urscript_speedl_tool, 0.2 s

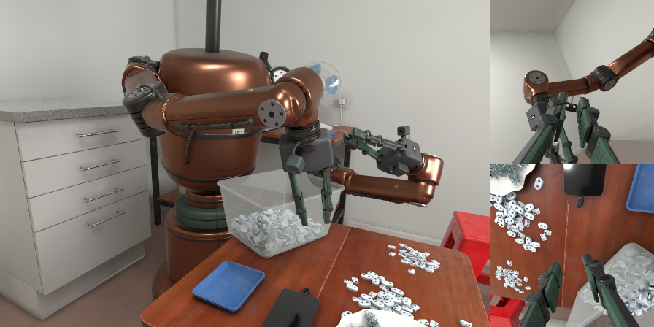R 154 266 608, 23 95 20, -97 20 15, 34. L 273 124 747, -88 -37 -29, -46 58 67, 17. Camera 1022, 1 25 97, 100 -2 0

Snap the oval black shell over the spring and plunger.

speedl(in_tool([0.118, 0.030, 0.120, -0.35, 0.54, 0.90]), a=5) # right
rq_move(192) # right
speedl(in_tool([0.000, 0.000, 0.000, 0.00, 0.00, 0.00]), a=5) # left
rq_move(237) # left
